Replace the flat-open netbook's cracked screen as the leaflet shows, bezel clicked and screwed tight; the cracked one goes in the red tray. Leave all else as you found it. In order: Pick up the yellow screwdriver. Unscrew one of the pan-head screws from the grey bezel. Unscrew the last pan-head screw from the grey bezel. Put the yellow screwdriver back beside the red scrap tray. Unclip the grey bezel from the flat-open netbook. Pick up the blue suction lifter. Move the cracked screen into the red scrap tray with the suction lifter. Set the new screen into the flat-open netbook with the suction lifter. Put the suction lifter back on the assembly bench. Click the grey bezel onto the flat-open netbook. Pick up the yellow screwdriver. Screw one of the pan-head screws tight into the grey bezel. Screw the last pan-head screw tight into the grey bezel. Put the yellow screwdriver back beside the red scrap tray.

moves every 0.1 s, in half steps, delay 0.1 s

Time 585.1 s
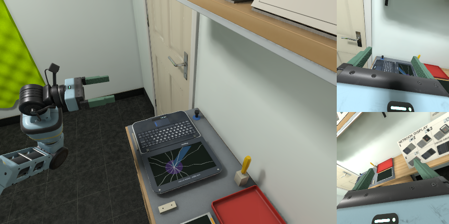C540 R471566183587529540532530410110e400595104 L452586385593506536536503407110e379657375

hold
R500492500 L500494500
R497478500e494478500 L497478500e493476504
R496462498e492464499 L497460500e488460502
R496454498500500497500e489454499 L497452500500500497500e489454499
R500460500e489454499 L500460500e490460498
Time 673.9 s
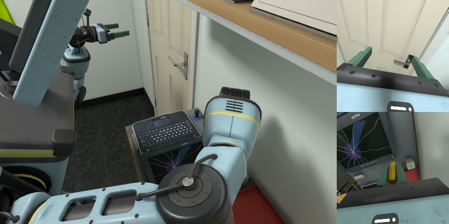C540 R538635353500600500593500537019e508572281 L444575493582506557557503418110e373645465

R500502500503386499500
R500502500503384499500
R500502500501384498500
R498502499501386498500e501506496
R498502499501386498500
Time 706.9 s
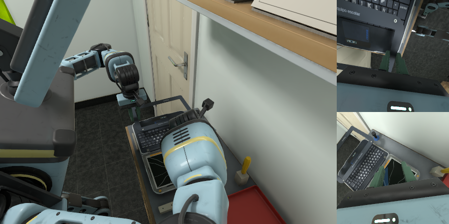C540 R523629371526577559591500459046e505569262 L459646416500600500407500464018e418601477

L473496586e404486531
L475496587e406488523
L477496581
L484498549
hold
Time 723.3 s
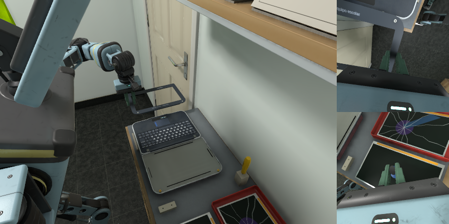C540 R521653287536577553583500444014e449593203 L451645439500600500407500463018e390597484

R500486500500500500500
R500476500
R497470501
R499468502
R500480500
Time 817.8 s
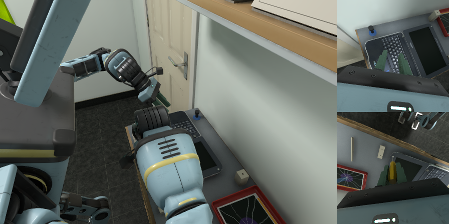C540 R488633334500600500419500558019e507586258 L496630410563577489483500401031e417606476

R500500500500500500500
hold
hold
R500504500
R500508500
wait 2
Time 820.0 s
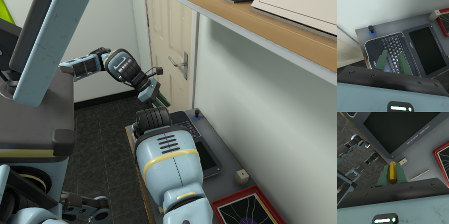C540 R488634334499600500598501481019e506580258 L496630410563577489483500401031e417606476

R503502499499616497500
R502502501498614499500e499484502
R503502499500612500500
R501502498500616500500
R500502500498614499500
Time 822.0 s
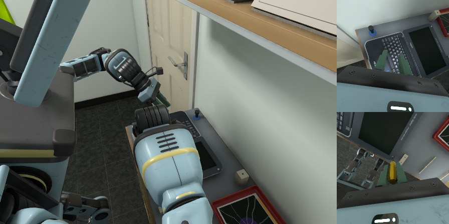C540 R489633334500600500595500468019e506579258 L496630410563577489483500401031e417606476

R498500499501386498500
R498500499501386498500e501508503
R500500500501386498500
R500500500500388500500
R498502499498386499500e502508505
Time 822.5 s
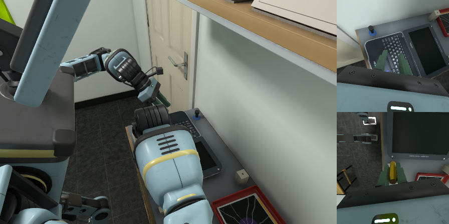C540 R488632334500600500573500569019e506582258 L496630410563577489483500401031e417606476

R498500499501386498500
R498502499501386498500
R501504498500386500500e501508498
R500502500500386500500
R500502500501386498500
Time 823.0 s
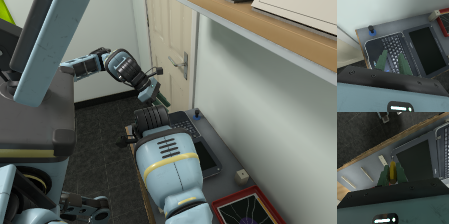C540 R488633334500600500474500597019e507585258 L496630410563577489483500401031e417606476

R501504498501394498500
R501502498498436499500e501502503
R500500500500478500500
R500500500500496500500
hold
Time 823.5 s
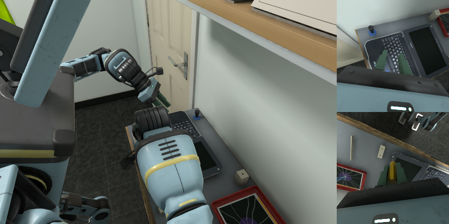C540 R488634334500600500416500555019e507587259 L496630410563577489483500401031e417606476

R500500500
R500504500
R500508500
hold
hold
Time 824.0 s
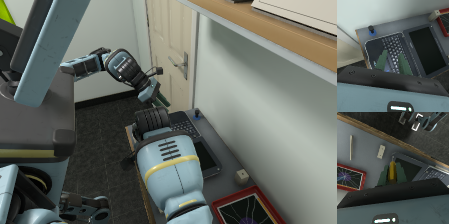C540 R488634334500600500416500555019e507587258 L496630410563577489483500401031e417606476

hold
R500502500
R497498501
R497496501
hold
hold
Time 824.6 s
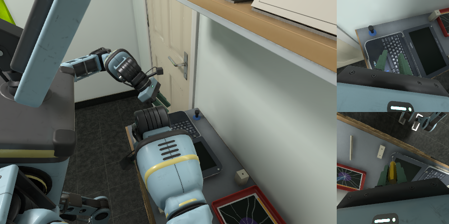C540 R488634334500600500416500555019e507587259 L496630410563577489483500401031e417606476

hold
hold
R500502500
R500504500
R501508498
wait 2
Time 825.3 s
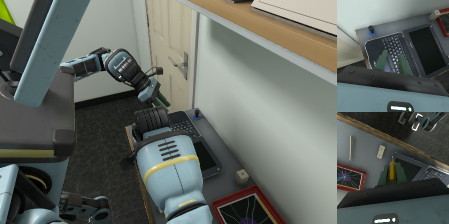C540 R488634334500600500416500555019e507587259 L496630410563577489483500401031e417606476

hold
R502502501
R503498499
R503496499
hold
hold
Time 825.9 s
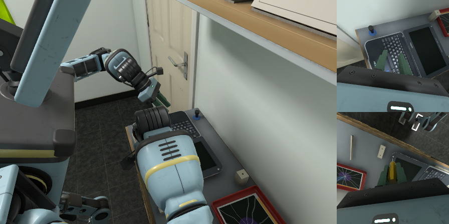C540 R488634334500600500416500555019e507587258 L496630410563577489483500401031e417606476

hold
hold
R500502500
R500506500
R500508500
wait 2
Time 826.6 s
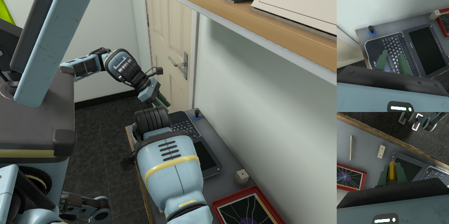C540 R488634334500600500416500555019e507588258 L496630410563577489483500401031e417606476

R500494500
R500484500
R500484500
R498494499500498500500
hold
hold
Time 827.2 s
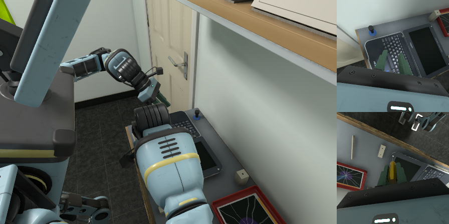C540 R488632334500600500416500555019e507587259 L496630410563577489483500401031e417606476

hold
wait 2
R502508501
R502514501
R500510500
hold
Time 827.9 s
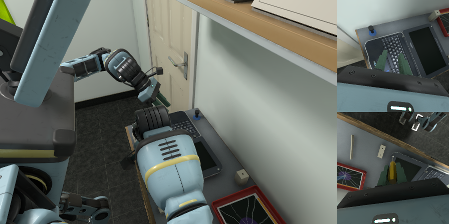C540 R488633334500600500416500554019e507587259 L496630410563577489483500401031e417606476

hold
R500504500
R500508500
hold
hold
R499502502
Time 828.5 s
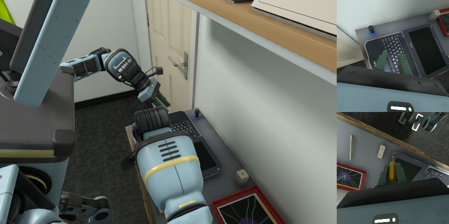C540 R488634334500600500416500554019e507588258 L496630410563577489483500401031e417606476

R499498502
hold
R500498500
hold
R500498500
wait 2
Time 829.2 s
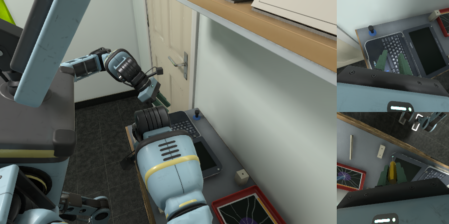C540 R488634334500600500416500554019e507588259 L496630410563577489483500401031e417606476

R500504500
R500508500
hold
R500504500
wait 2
R500504500500496500500
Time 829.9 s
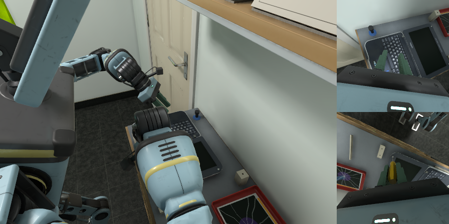C540 R488634334500600500416500554019e507588259 L496630410563577489483500401031e417606476

R500504500500490500500
hold
hold
R500504500500548500500e499492497
R499504502500596500500
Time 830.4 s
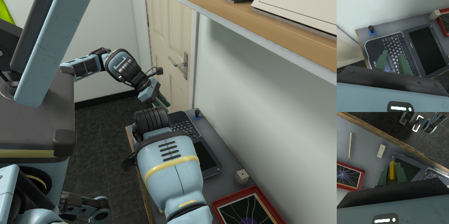C540 R488634334500600500416500555019e507588259 L496630410563577489483500401031e417606476

R501504503500614500500
R501504503501616503500e499492497
R501504503502616501500
R501504503502616501500
R501502503500616500500e499490497
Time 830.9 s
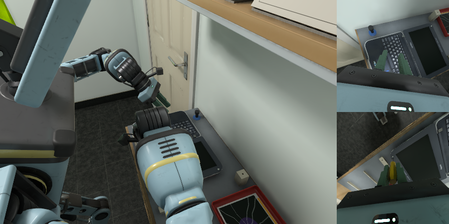C540 R488634334500600499498501600019e507586259 L496630410563577489483500401031e417607476

R503502503502618501500
R503502503503616499500
R504502501501616498500e499492497
R504502501501616498500
R504502501501616498500e498488493
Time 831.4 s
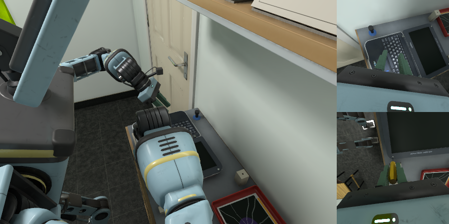C540 R488635334499600499593501537019e507583259 L496630410563577489483500401031e417606476

R504502501501616498500
R504502501501616498500
R502502501501616498500e498490493
R503502499501618498500
R503502499500616500500e497490497
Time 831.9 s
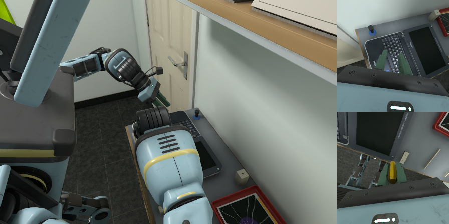C540 R488635334499600499575500434019e506581258 L496630410563577489483500401031e417606476

R503502499500616500500
R502502501500614500500e497486501
R500502500500614500500
R500502500500616500500
R500502500500608500500
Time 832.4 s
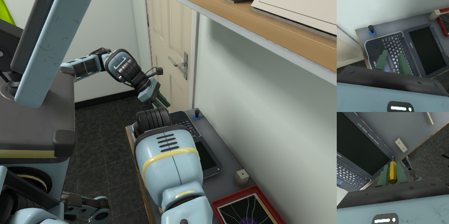C540 R488635334499600500475500403019e505578257 L496630410563577489483500401031e417607476

R500502500500566500500e497490501
R500502500500522500500
R502502501500504500500
hold
R500500500
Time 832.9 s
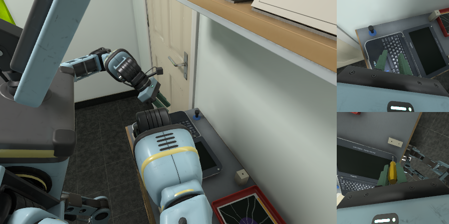C540 R488635334499600500438500421019e505576257 L496630410563577489483500401031e417606476

R500494500501494498500
R500486500501482498500
R502488501501444498500
R502496501500406500500
R502500501500390500500e503508503
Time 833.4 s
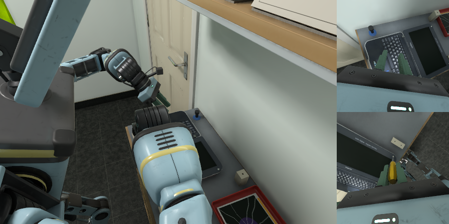C540 R489633334500600500455500411019e505576257 L496630410563577489483500401031e417606476

R501500503501388498500
R499500502501388498500
R500500500501386498500e502510501
R500500500501386498500
R499500502501386498500
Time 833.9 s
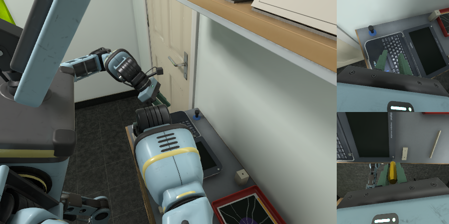C540 R489633334500600500557500418019e506579258 L496630410563577489483500401031e417606476

R499500502501386498500e502512505
R499500502500386500500
R498500499500386500500e501510503
R498500499501388498500
R498502499501386498500e500506504
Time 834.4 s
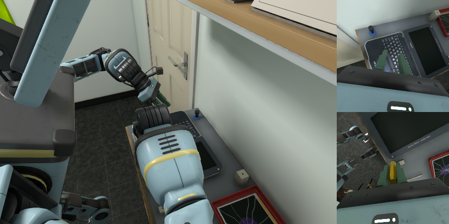C540 R489632334500600500597500523019e506582258 L496630410563577489483500401031e417606476

R500502500500386500500
R500498500500388500500
R500498500501388498500e500508504
R498502499501386498500
R498502499501386498500
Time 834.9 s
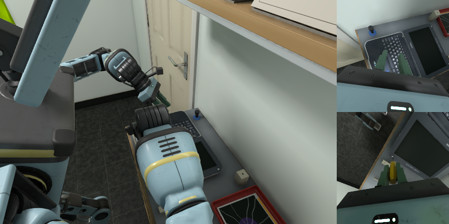C540 R488633334500600500526500596019e507585259 L496630410563577489483500401031e417606476

R499504497500386500500e500508500
R501502498498388499500
R500502500501386498500
R500504500501394498500e501508498
R501502498500434500500
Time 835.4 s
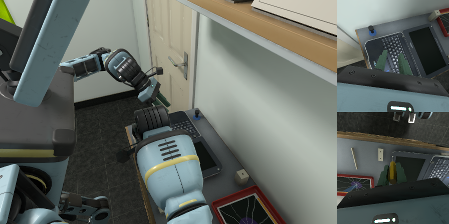C540 R488634334500600500427500568019e507588259 L496630410563577489483500401031e417606476

R500500500500478500500
R500500500
hold
R500500500500500500500
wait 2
R500504500
R500508500
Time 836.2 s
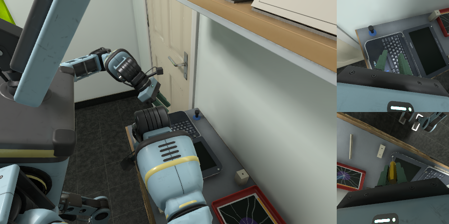C540 R488634334500600500415500553019e507589259 L496630410563577489483500401031e417606476

hold
hold
R501502498
R499498497
hold
R500496500
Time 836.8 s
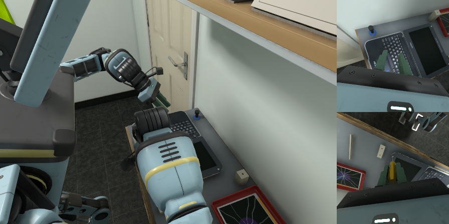C540 R488634334500600500415500553019e507589258 L496630410563577489483500401031e417606476

hold
hold
R500504500
R500508500
R500508500
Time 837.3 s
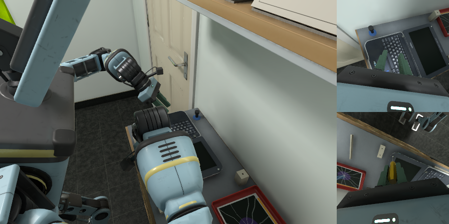C540 R488634334500600500415500553019e507589259 L496630410563577489483500401031e417606476

hold
hold
R500502500500548500500
R499502502499596502500
R499502502499614502500e500490500
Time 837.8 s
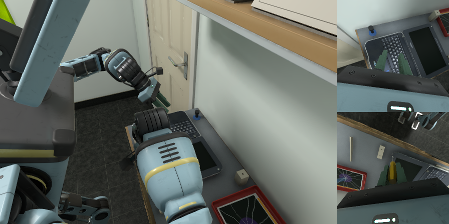C540 R488635334500600500424500565019e507589258 L496630410563577489483500401031e417606476

R499502502500614500500
R501502503500614500500
R502502501499614502500e500492496
R502502501502614501500
R502502501500614500500
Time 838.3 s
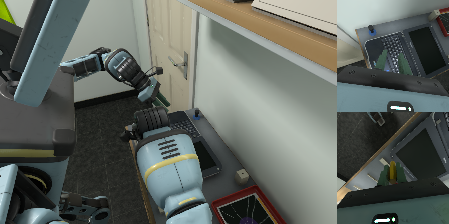C540 R488635334500600499522501597019e507587259 L496630410563577489483500401031e417606476

R502502501500614500500e499488497
R502502501500614500500
R502502501500616500500
R502502501500614500500
R502502501500614500500e499492497
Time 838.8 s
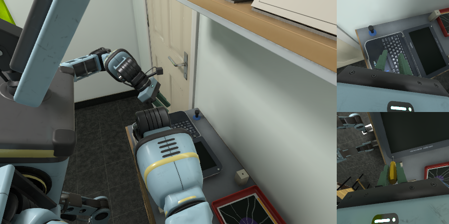C540 R488635334500600500597500525019e507584258 L496630410563577489483500401031e417606476

R503502499500616500500
R503502499500616500500e497486497
R503502499500614500500
R503502499500614500500
R500502500498606499500
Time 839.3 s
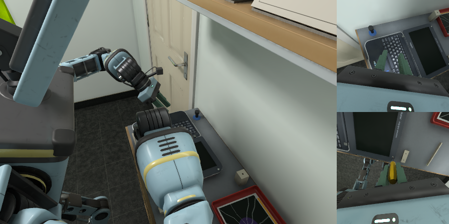C540 R488635334499600500574500433019e506582258 L496630410563577489483500401031e417606476

R500502500498568499500
R500502500500526500500
hold
hold
hold
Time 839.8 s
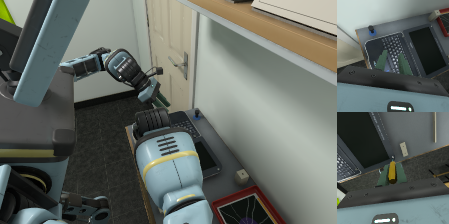C540 R488635334500600500522500402019e506581258 L496630410563577489483500401031e417606476

R500500500500498500500
R500498500500494500500
R500490500500494500500e499490497
R504480500500490500500e497484497
R522476504500458500500e498488499
R542476507500422500500
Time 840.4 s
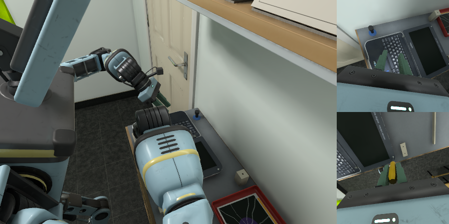C540 R489633334500600500527500404019e506580257 L496630410563577489483500401031e417606476

R556478510501410498500
R566480512501410498500
R572486512501412498500
R576490513501414498500
R578492514501414498500e506502519
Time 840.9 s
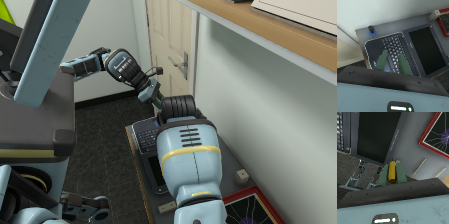C540 R502627336499600500583501445019e506581259 L496630410563577489483500401031e417606476

R581494513501414498500e506502519
R583496511501414496500e506500524
R582498513501414496500
R582498513501414496500
R582500513499414497500
